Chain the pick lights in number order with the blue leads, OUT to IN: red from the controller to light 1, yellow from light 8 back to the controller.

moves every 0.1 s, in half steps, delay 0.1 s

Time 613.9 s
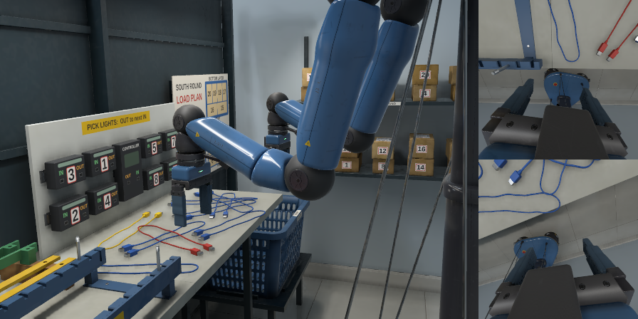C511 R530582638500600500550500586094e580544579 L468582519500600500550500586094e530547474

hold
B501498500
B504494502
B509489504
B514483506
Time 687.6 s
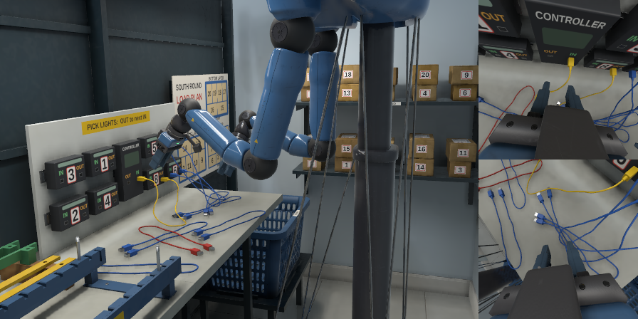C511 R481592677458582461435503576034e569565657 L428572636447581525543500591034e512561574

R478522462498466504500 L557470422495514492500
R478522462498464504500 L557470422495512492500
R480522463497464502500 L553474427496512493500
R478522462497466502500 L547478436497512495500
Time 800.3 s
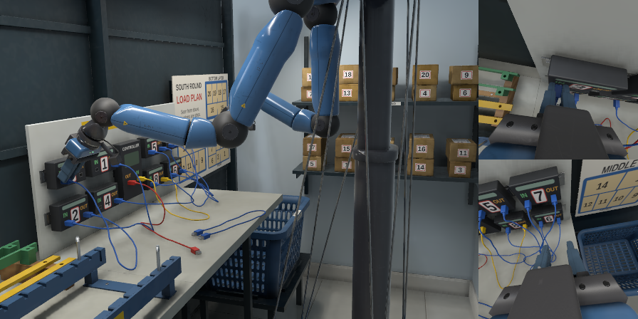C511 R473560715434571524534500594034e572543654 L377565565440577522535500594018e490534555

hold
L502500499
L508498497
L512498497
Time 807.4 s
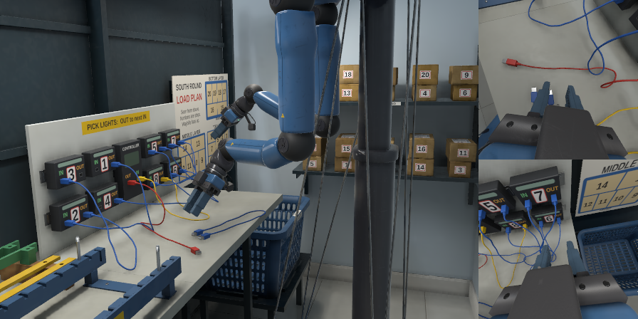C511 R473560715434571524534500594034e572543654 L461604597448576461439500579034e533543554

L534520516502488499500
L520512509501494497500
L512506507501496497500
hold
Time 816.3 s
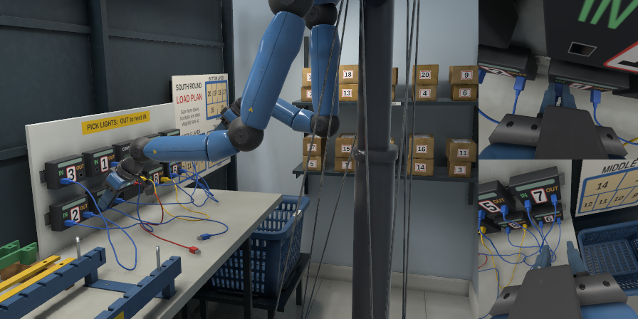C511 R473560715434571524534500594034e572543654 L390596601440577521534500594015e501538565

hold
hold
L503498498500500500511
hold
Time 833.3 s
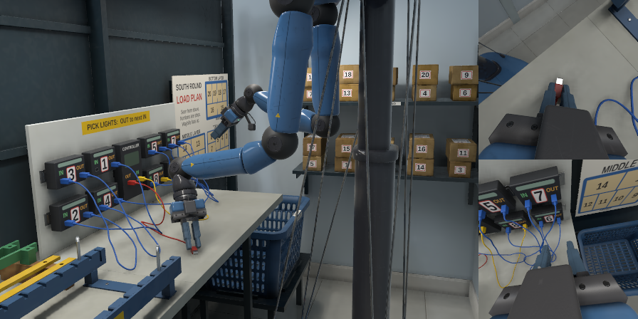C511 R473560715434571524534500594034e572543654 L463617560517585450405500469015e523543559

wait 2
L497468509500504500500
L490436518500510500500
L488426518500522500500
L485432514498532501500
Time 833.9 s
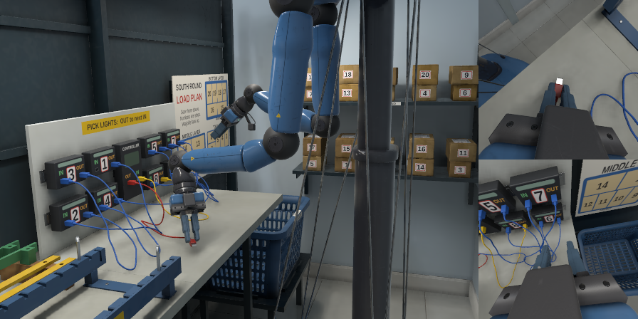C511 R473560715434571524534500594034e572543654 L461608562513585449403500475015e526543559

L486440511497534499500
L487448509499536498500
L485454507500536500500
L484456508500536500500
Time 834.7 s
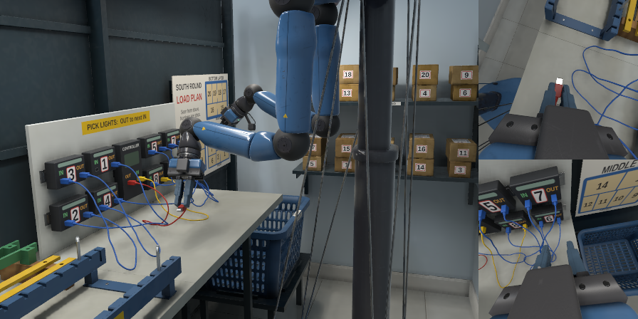C511 R473560715434571524534500594034e572543654 L454586567485585449404500528015e531543556

L474468515500536500500
L472470516498536501500
L470472517498536501500
L469474518500536500500
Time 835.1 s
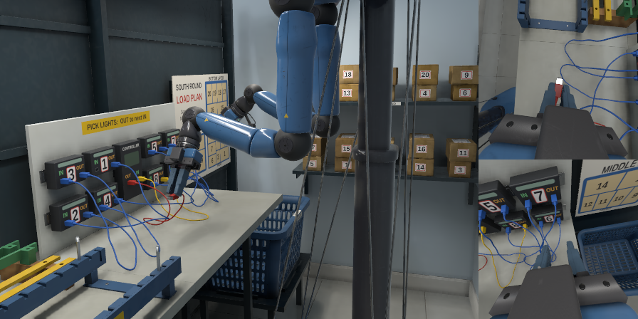C511 R473560715434571524534500594034e572543654 L448579571471585455416500554015e532543556

L467478519500536500500
L465480520500534500500
L465482520500534500500
L463484520500536500500
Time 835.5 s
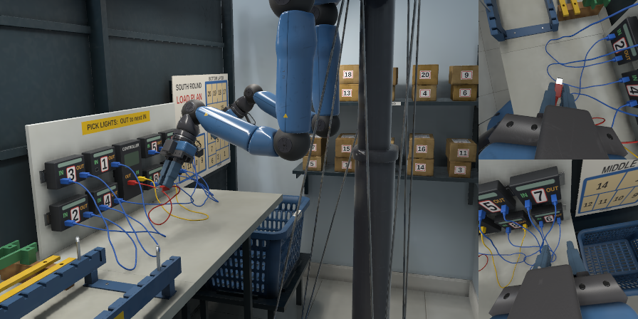C511 R473560715434571524534500594034e572543654 L440574575461585464433500574015e530543557

L464486521501536502500
L462488522501536502500
L460490523500536500500
L460492523500536500500
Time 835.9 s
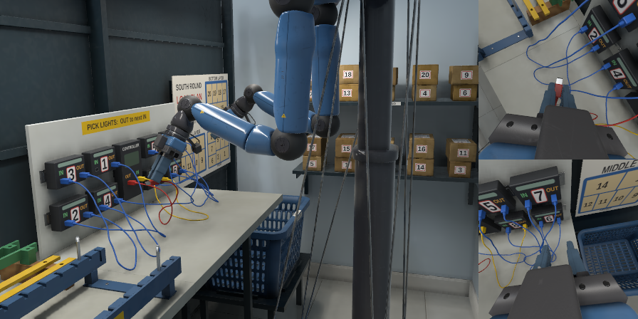C511 R473560715434571524534500594034e572543654 L433571579453584475453500588015e529543557

L460492523500536500500
L460492523500536500500
L460492523500536500500
L463492524500534500500
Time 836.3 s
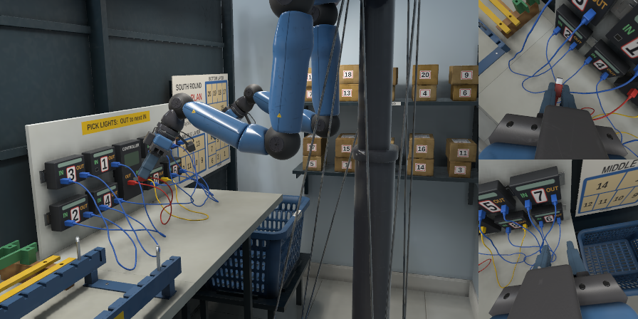C511 R473560715434571524534500594034e572543654 L424570585448585489479500598015e524543559

L463492524500534500500
L461492525500536500500
L459492524502536499500
L457492526502536499500
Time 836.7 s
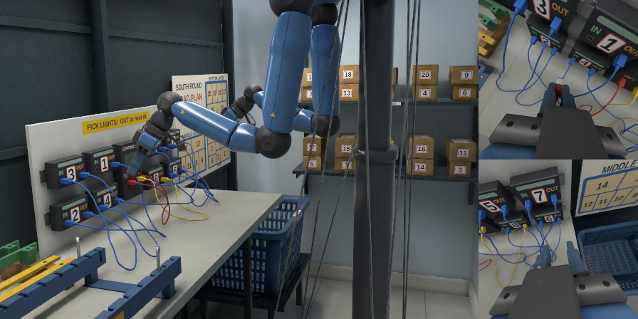C511 R473560715434571524534500594034e572543654 L416568590447585503506500600015e518542561

L451492527501534502500
L446494528501528502500
L455496522500518500500
L468496516500508500500
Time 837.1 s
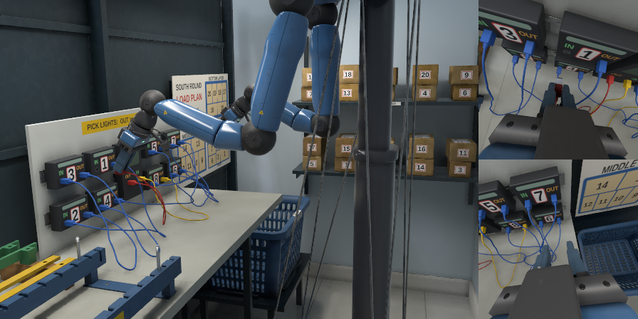C511 R473560715434571524534500594034e572543654 L405567596449585517531500595015e508540563

L479498509500502500500
L489498505
hold
hold
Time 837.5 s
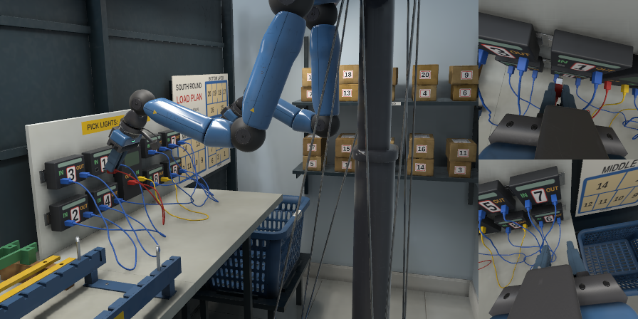C511 R473560715434571524534500594034e572543654 L399566599450585519535500594015e502538565

hold
L500500500
hold
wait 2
L492498503
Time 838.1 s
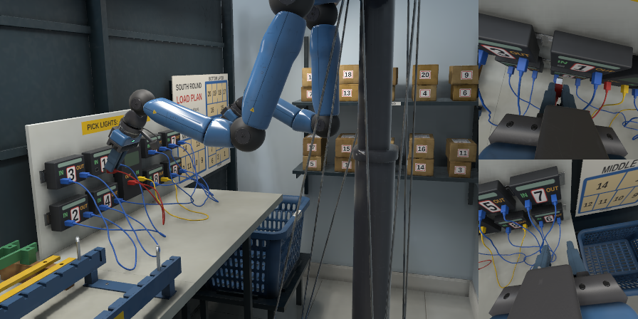C511 R473560715434571524534500594034e572543654 L399566599450585519534500594015e502538565

L483498504499500498500
L479498504
L479498504499500498500
L480498506
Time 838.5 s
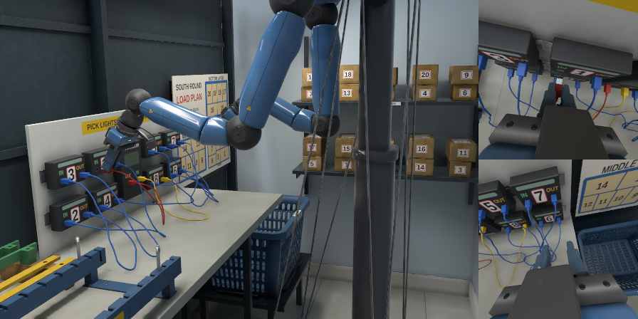C511 R473560715434571524534500594034e572543654 L396566600451585518534500594015e498536566

L483500506
L483498506
L483500506499500503500
L477500508501500504500
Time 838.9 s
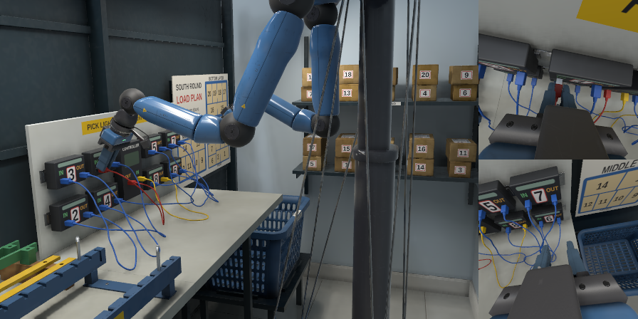C511 R474560715434571524534500594034e572543654 L392566601452586518534500594015e494535568

L473502510502500506500
L472502509
hold
hold
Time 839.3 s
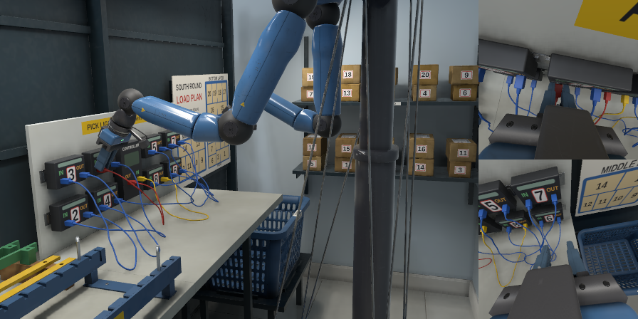C511 R475559714433571524534500594034e573543654 L391566601451585518534500594015e493534568

L478502507
L480502506
L491500504501500502500
L500498500500500500510
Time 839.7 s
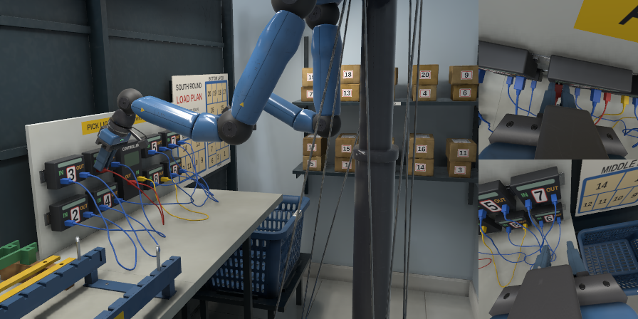C511 R474559714433571524534500594034e572543654 L391566601451585518534500594015e493534568

L502498499500500500507
L503498501
hold
hold
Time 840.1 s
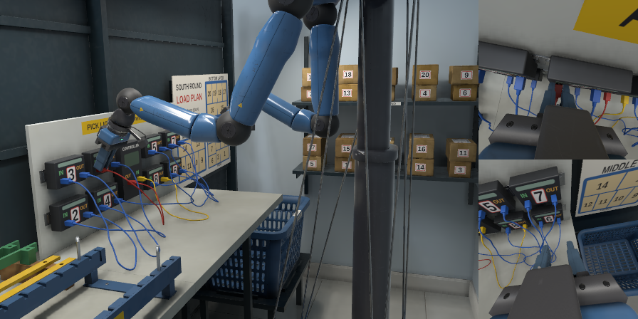C511 R473560715434571524534500594034e572543654 L390566602452586517534500594022e493534568

hold
hold
L505500497
L509500496500500500478
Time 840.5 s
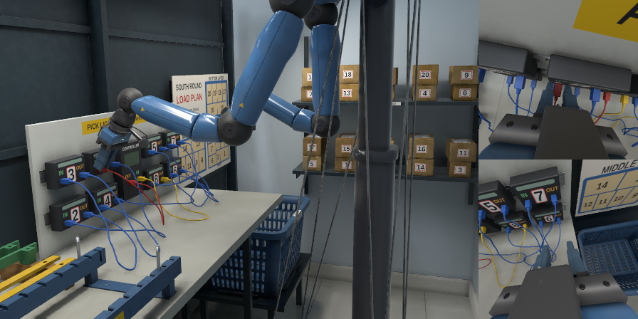C511 R473560715434571524534500594034e572543654 L391566601451586517534500594022e494534568

L508500497
hold
hold
hold
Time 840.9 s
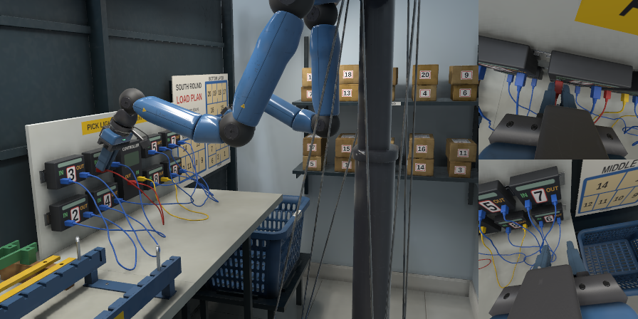C511 R473560715434571524534500594034e572543654 L392566601451586517534500594015e495535567

hold
L489502505502500503500
L478502507
L478502507501500504500
L478502507502500506500
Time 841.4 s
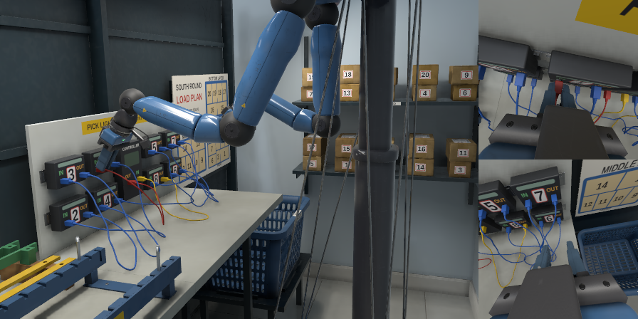C511 R474559714433571524534500594034e572543654 L392566601451586518534500594015e494534568

hold
hold
L483502506502494503500
L484502505501490502500
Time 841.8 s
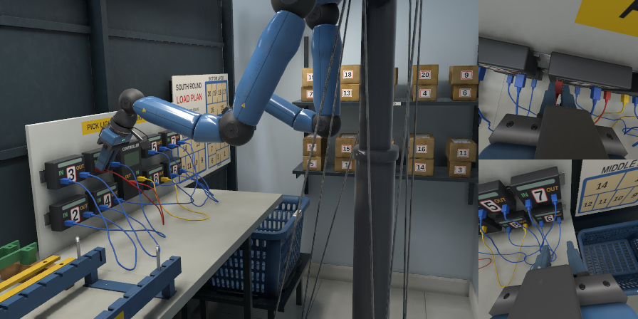C511 R474560714433571524534500594034e572543654 L392566601451585518534500594015e494534568

L484502505499498498500
L484502505501508497500
L483502504502512503500
L485502503504512509500
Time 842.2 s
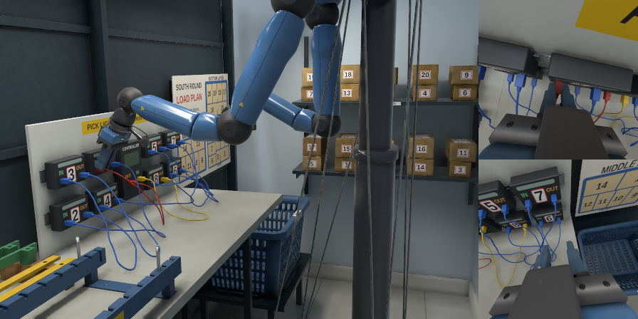C511 R474560715434571524534500594034e572543654 L391566601453587517535500594015e493534568

L485502503501508509500
L485502503500504507500
L486504504503496508500
L487504506505490511500
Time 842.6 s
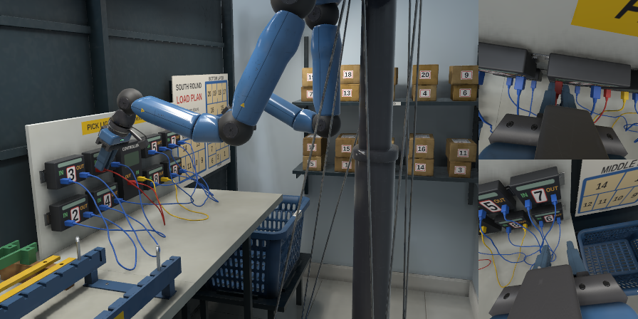C511 R474560715434571524534500594034e572543654 L391566601451585520538500592015e494535567

L487504506502488506500
L487504506501490497500
L484504505499498496500
L484504505500506500500
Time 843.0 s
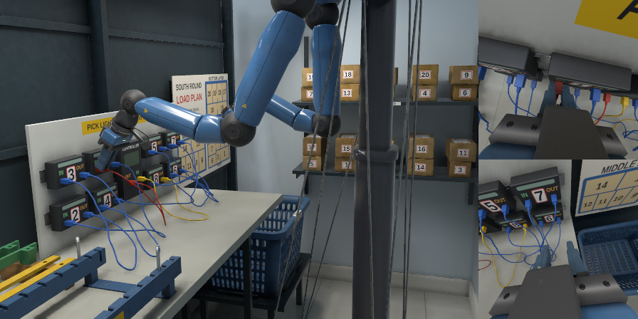C511 R474560715434571524534500594034e572543654 L391566601449584517532500595015e495535568

L483504504
hold
hold
L494502502500500500500
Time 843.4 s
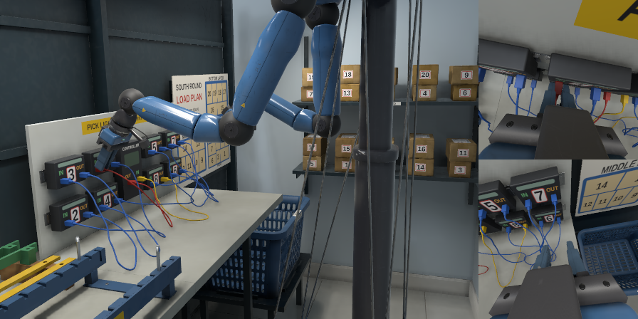C511 R474559714433571524534500594034e572543654 L391566601450585518535500594015e494534568

L502500499499500498500
L504500499
hold
hold
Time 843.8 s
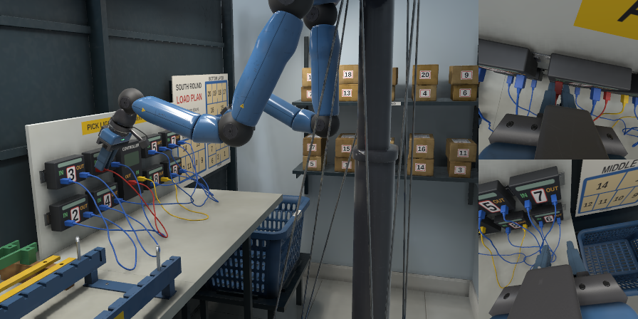C511 R473560715434571524534500594034e572543654 L391566601451585518534500594015e495535568

hold
L502500499501500497511
hold
hold
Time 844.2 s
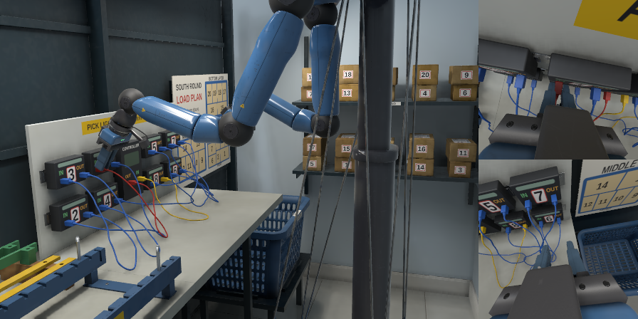C511 R473560715434571524534500594034e572543654 L391566601451585518534500594015e494535568

hold
hold
hold
L504496499500500500508
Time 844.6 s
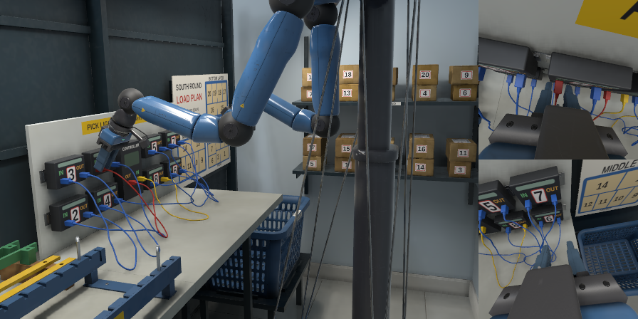C511 R473560715434571524534500594034e572543654 L392566601452586518534500594026e494535568

L528486491
L555476481
L574472474501500504500
L585474469503500508526
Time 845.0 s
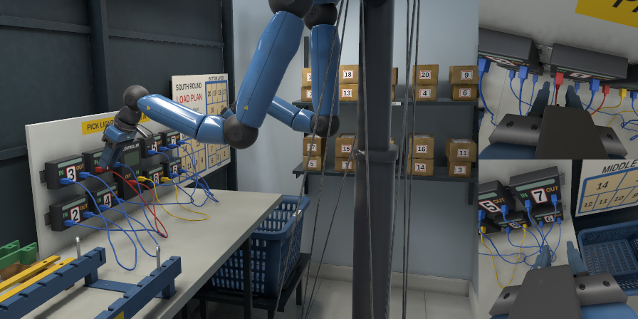C511 R473560715434571524534500594034e572543654 L400562598451585518534500594034e503538565

L590482466506500513500
L588488467505500516500
L579492470505500516500
L567494475506500513500
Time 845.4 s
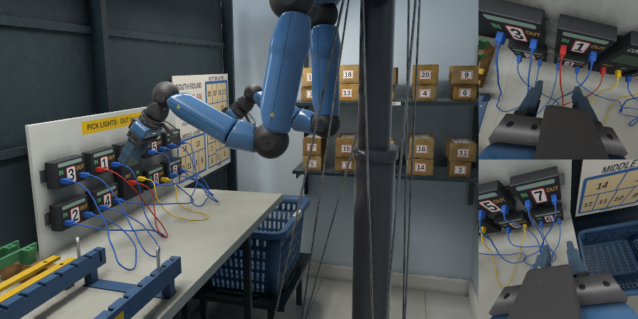C511 R473560715434571524534500594034e572543654 L417559592444580520534500594060e520543559

L550496482504500509500
L531496489502500506500
L517498494502500503500
L509500496
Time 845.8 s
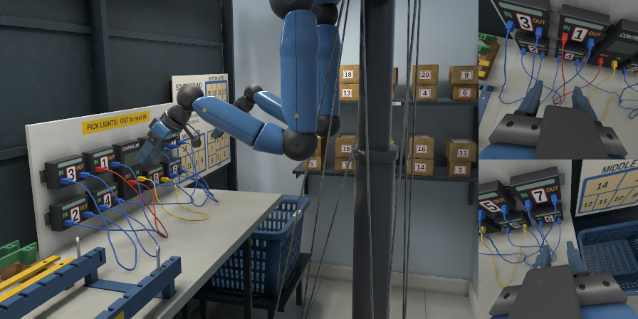C511 R474560715434571524534500594034e572543654 L429557587438575523534500594060e538543554

hold
hold
hold
hold
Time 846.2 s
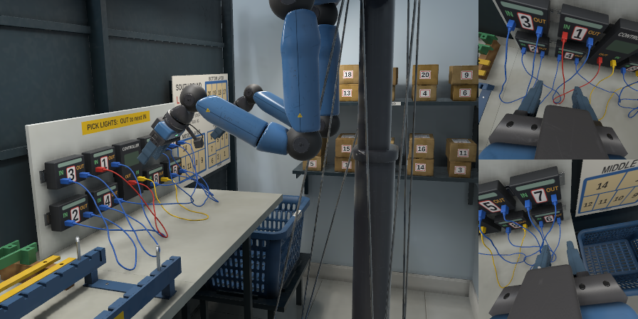C511 R473560715434571524534500594034e572543654 L429558587437574523534499594060e538543554

hold
hold
hold
hold
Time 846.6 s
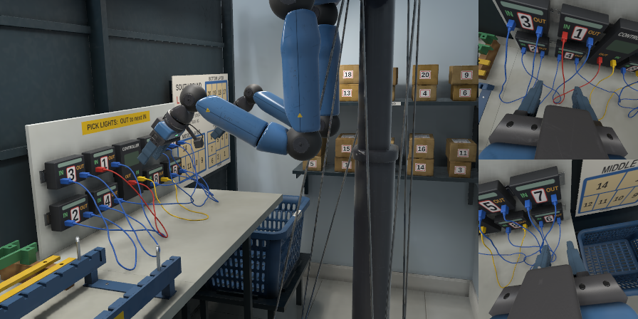C511 R473560715434571524534500594034e572543654 L429558587438575523534499594060e538543554

hold
hold
hold
hold
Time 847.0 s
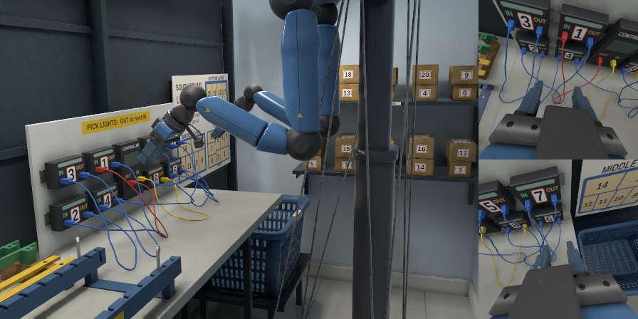C511 R473560715434571524534500594034e572543654 L429558587438575523534499594060e538543554

done
